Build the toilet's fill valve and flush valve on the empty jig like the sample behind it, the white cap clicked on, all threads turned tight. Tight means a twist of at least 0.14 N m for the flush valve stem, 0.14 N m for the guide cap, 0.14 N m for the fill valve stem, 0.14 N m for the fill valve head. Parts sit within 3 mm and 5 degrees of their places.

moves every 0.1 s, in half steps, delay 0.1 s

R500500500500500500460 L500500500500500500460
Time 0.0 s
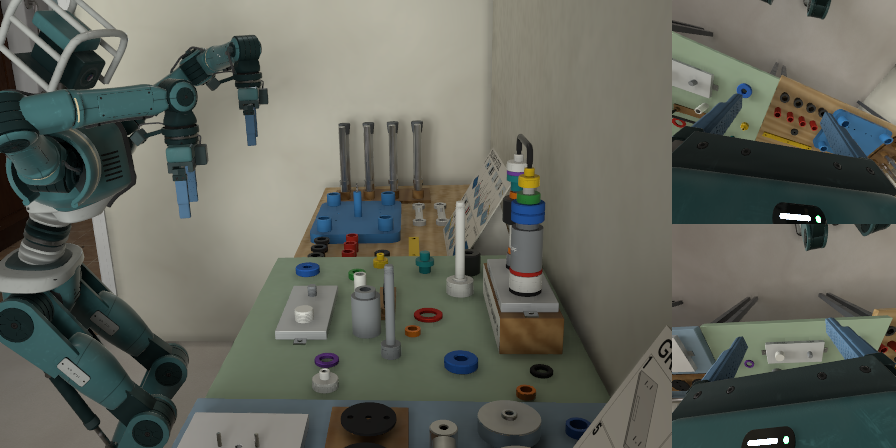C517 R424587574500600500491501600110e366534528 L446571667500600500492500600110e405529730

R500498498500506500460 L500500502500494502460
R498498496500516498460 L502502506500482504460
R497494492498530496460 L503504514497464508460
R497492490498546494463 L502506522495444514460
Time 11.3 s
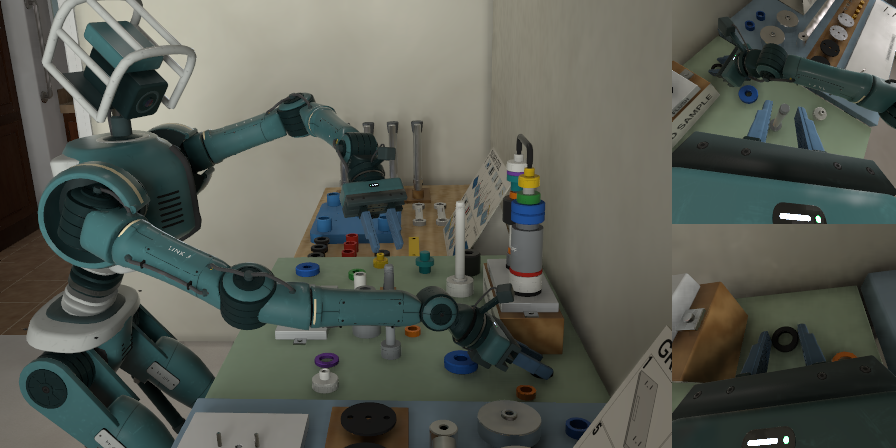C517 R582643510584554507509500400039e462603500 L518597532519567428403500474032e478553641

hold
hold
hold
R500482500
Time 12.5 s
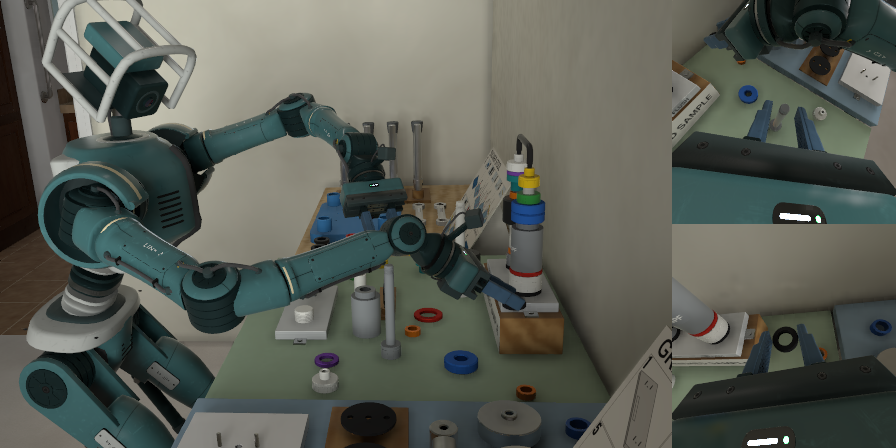C517 R567608508584554506507500400036e453594480 L518597532519567428403500474032e478553641

R414402502
R411406507
R409406509500502500500
R407408515
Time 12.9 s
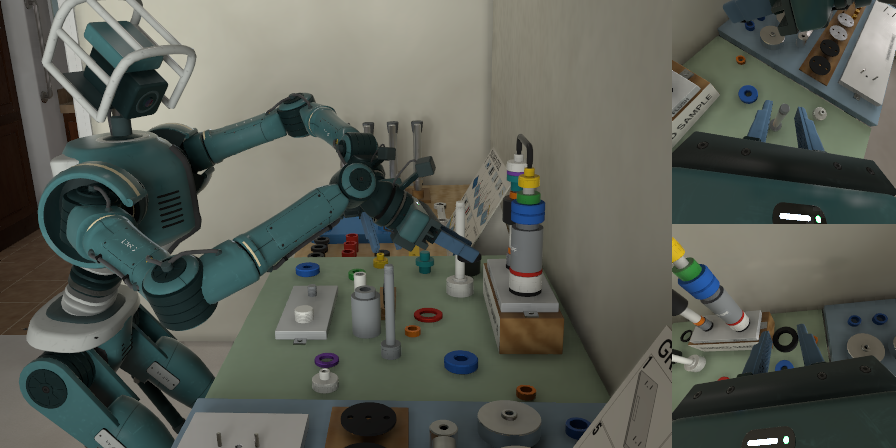C517 R548587509584554506507500400036e444587469 L518597532519567428403500474032e478553641

R404412521502500502500
R402416527502500502500
R399420533
R399426543e490458493 Le500500500
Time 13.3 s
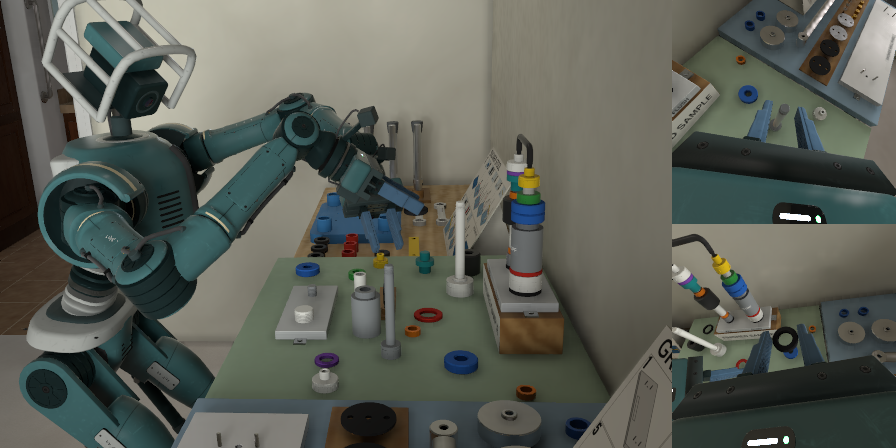C517 R527569513584554505505500400036e438580463 L518597532519567428403500474032e478553641

R400434553500500502500e500454500
R403444565
R404456581 L500500500
R411478596502500502500e543450539
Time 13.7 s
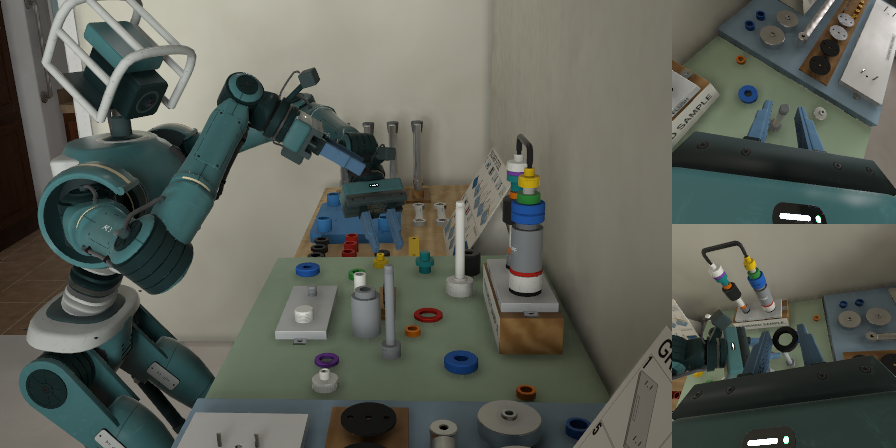C517 R505556524584554504505500400036e438571463 L518597532519567428403500474032e478553641

R420498604e535428543
R435524611e527414546
R451546613e530420556
R466568608e543442569
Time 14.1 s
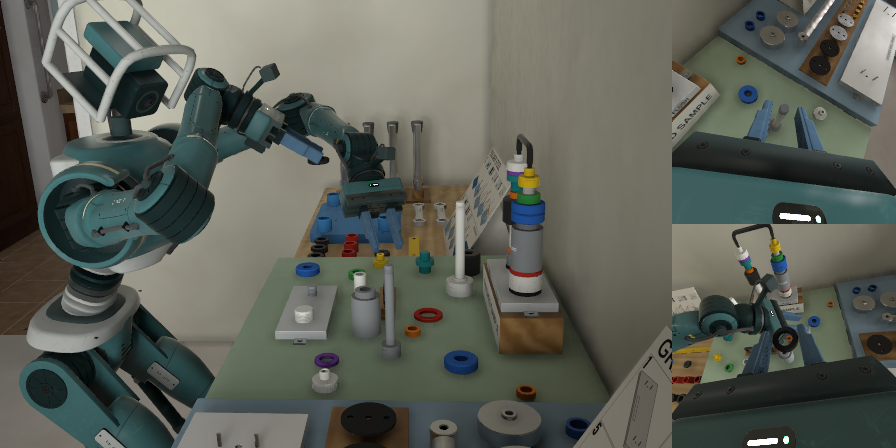C517 R490558546584554504504500400036e445557471 L518597532519567428403500474032e478553641

R476580603500498500500e546454580
R487592593e552476586
R493598588500498500500e557498591
R498604580e549502594
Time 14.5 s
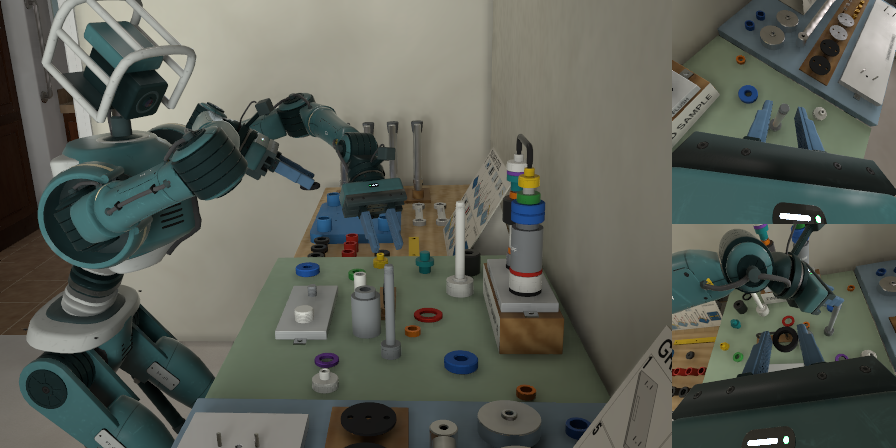C517 R485576567584554504505500400036e455547488 L518597532519567428403500474032e478553641

R500608574500498500500e545514592
R501610568e545536592
R501614566500496500500e541556589
R503612560e530550584
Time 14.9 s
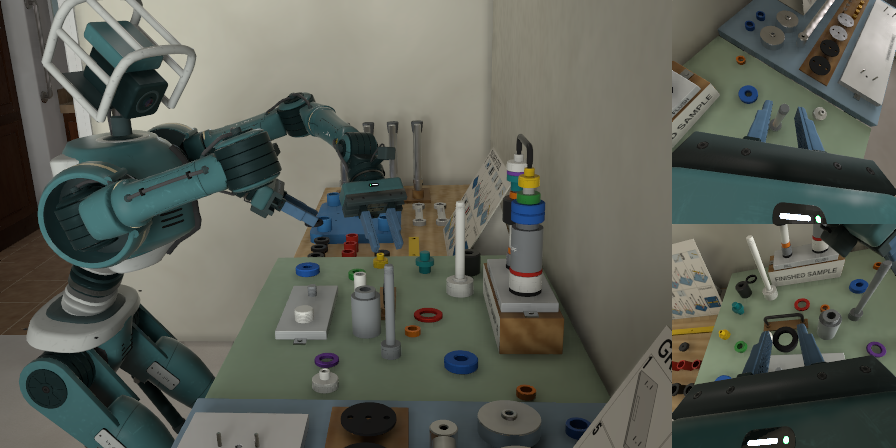C517 R485599582584554505506500400036e465551509 L518597532519567428403500474032e478553641

R504606554e518530584
R501578538500498500500e509520563
R500550524
R499524510
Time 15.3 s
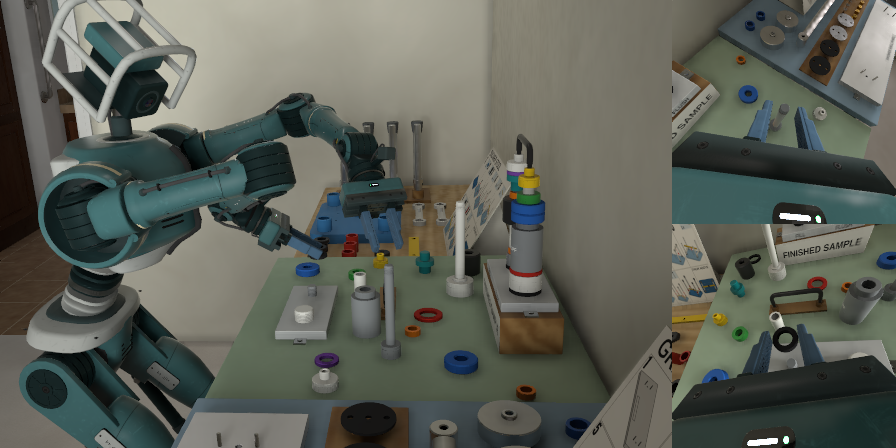C517 R486619592584554507508500400036e470559526 L518597532519567428403500474032e478553641

R502508504
hold
hold
hold
R484512497 L501510488500500500494
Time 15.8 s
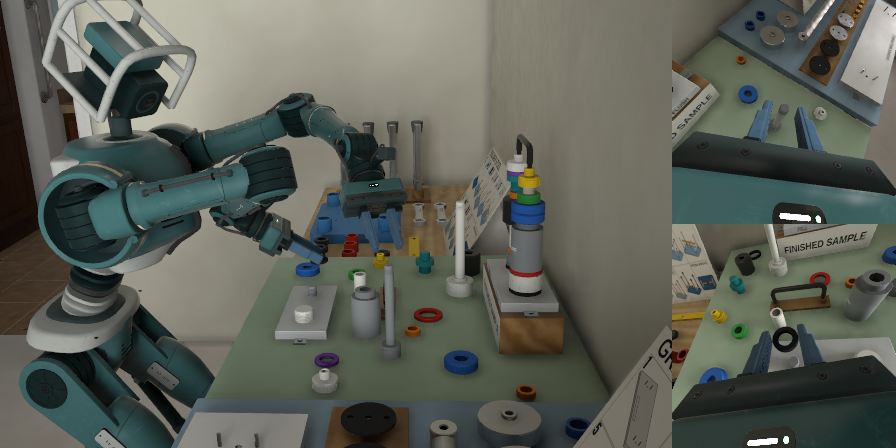C517 R486621593584554507508500400036e470561528 L518597532519567428403500474032e478553641

R470524496e500502522 L500524476
R472536496e497496534 L500546474
R486540497e498502530 L501556484
R496536500 L501556492
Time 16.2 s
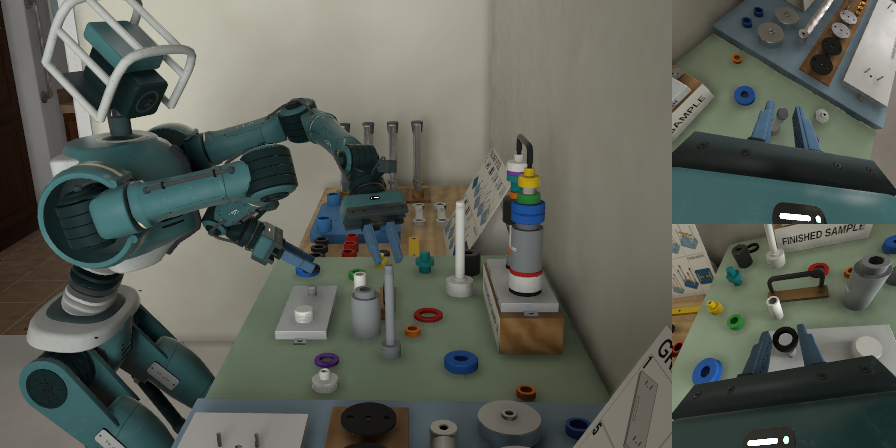C517 R482625593584554507508500400036e470561532 L518602528519567428403500474026e479555637

R500524500 L500540498
R500516500 L500522500
R500512500 L500508500500500500474
R500512500
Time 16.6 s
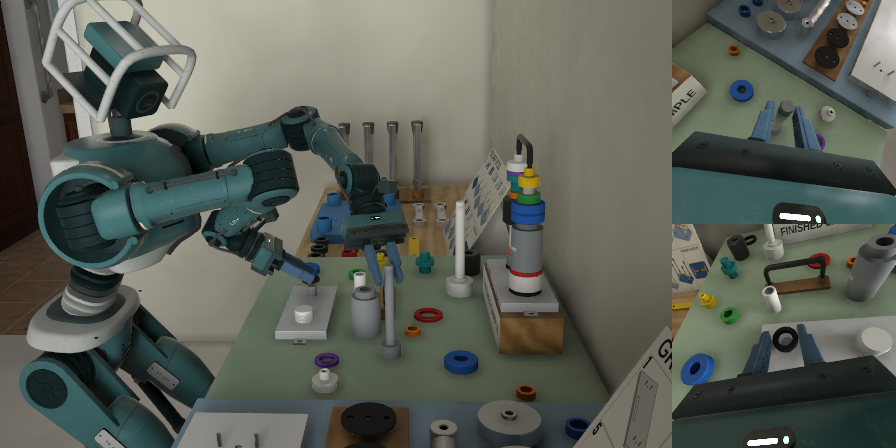C517 R481631593584554507508500400036e470564534 L518611527519567428403500474026e480560635

R500514500
R500516500
R500520500
R498522500
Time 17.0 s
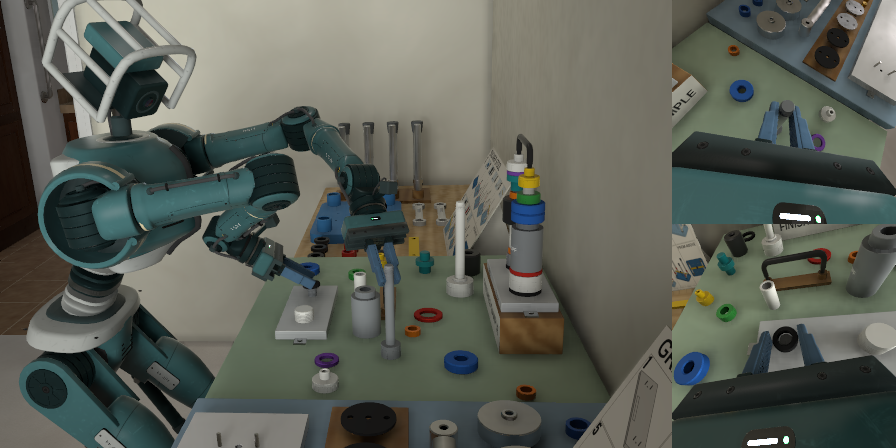C517 R481634593584554507508500400036e471566535 L518611527519567428403500474016e480560635

R498520500
R498516500500500502496
R500510500500500502517
hold
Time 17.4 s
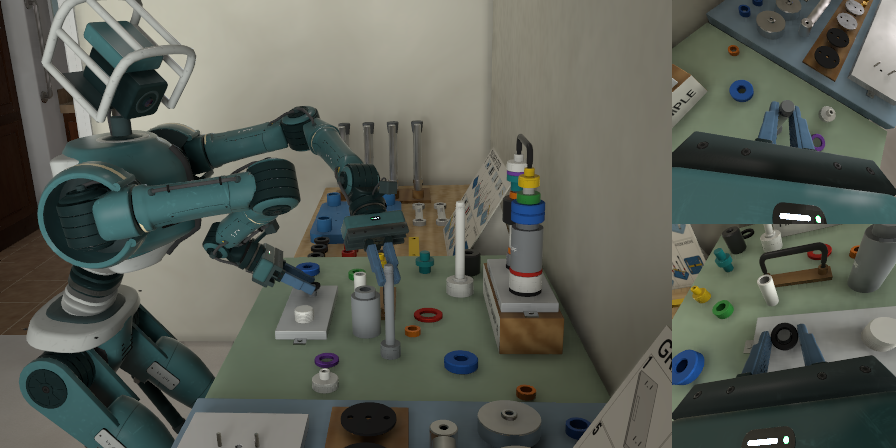C517 R481637593584553507508500400037e471568536 L518611527519567428403500474016e480560635

hold
hold
hold
hold
R500486500
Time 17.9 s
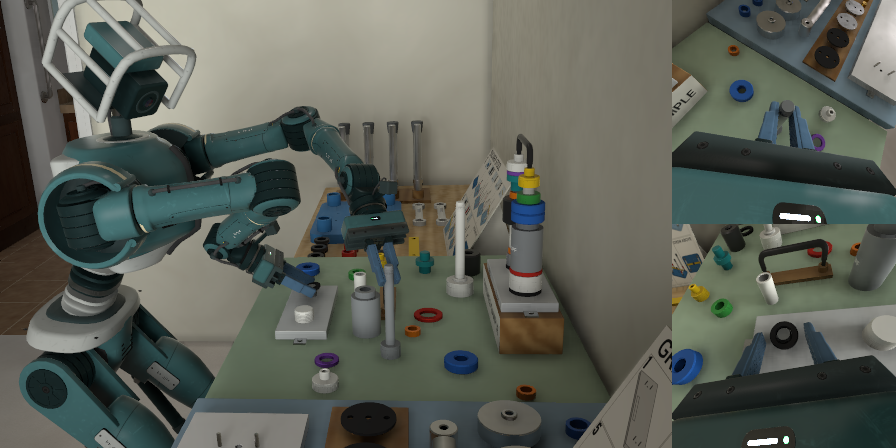C517 R481638593584554507508500400054e471569536 L518611527519567428403500474016e480560635

R500474500
R500470500
R500472500
R500482500
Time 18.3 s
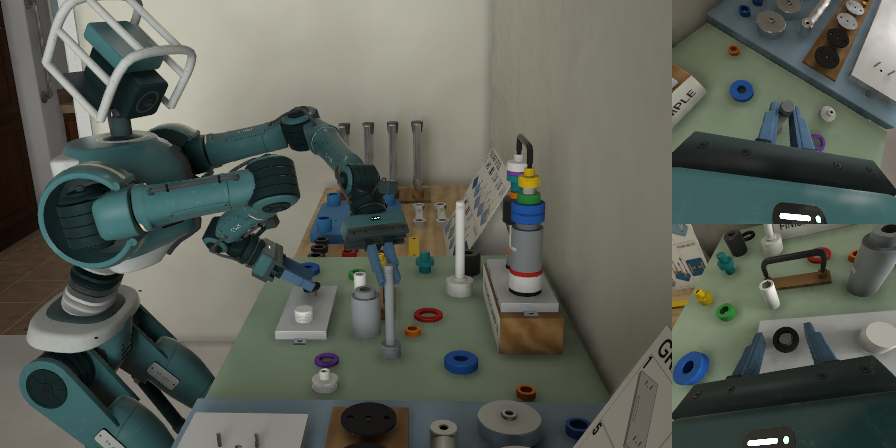C517 R481634593584554507508500400054e471566534 L518611527519567428403500474016e480560635

R500494500500500500460
R508500501500500500460
R514502501500500500460e500492496
R518502499500500500460e498492498
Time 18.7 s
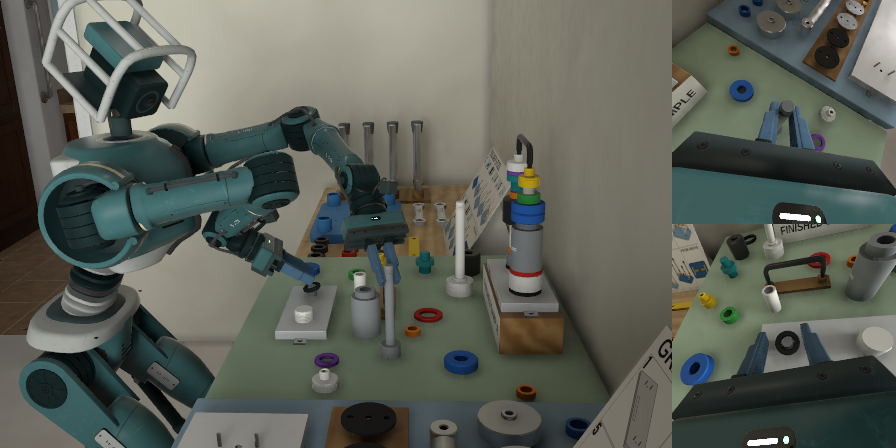C517 R482631593584554507508500400041e471565533 L518611527519567428403500474016e480560635

R516502499
R510502501
hold
R498504502
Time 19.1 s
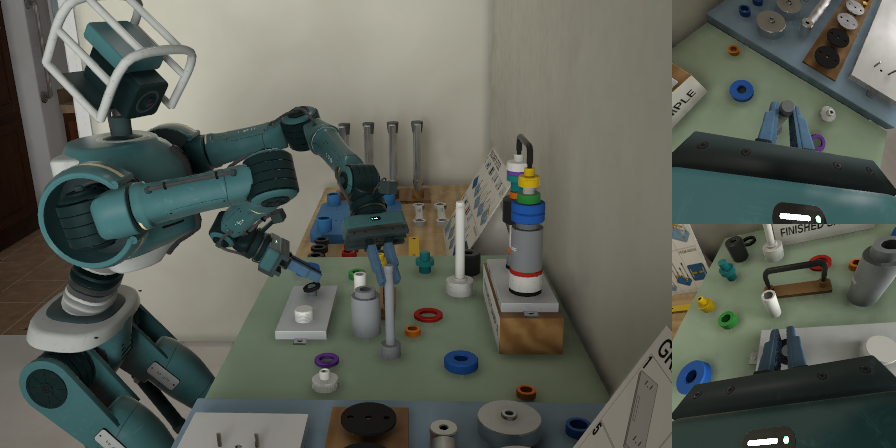C517 R485632593584554507508500400010e471564532 L518611527519567428403500474016e480560635

R498508500
R500512500
R502512500
R504510500
